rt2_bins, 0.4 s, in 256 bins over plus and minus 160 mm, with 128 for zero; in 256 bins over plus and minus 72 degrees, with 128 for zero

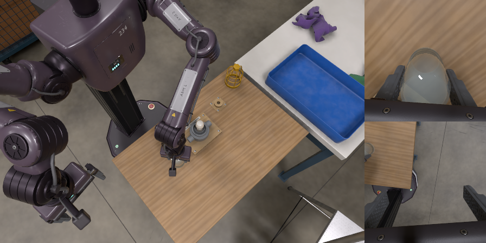R 383 -394 470, 0 0 -100, 0 -100 0, 110. L 437 -119 93, 1 0 -100, -89 -45 -1, 58. Base. Camera 637 -293 1095, -26 29 -92, 80 60 -4

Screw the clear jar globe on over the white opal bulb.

0 128 128 128 128 128 128 0 127 161 184 128 128 153 133 128 128 128
